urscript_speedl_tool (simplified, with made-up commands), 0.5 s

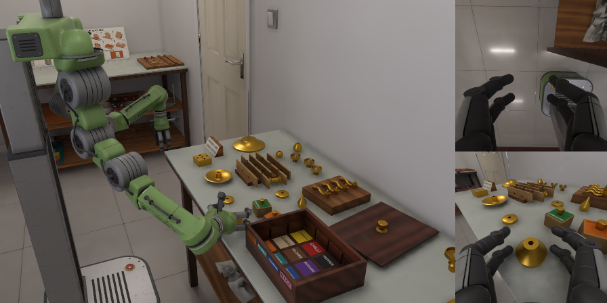R 1 684 1021, 35 34 87, 93 0 -37, 67, tips 18 -41 147, 18 41 147, -18 41 146, -18 -41 146. L -331 754 1728, 0 100 0, 38 0 -93, 57, tips 18 36 147, 18 -37 147, -18 -37 147, -18 37 147. Base. Camera 1495, -1 42 91, 100 2 0

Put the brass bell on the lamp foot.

right: speedl(in_tool([-0.010, 0.000, 0.004, 0.00, 0.00, 0.00]), a=5)
right: rq_move(118)
right: set_thumb([0.000, 0.000, 0.000])
right: set_index([0.000, 0.000, 0.000])
right: set_middle([0.000, 0.000, 0.000])
right: set_ring([0.000, 0.000, 0.000])
left: speedl(in_tool([0.000, 0.000, 0.000, 0.00, 0.00, 0.00]), a=5)
left: rq_move(139)
left: set_thumb([0.000, 0.000, 0.000])
left: set_index([0.000, 0.000, 0.000])
left: set_middle([0.000, 0.000, 0.000])
left: set_ring([0.000, 0.000, 0.000])
set_base([0.000, 0.000, 0.000])
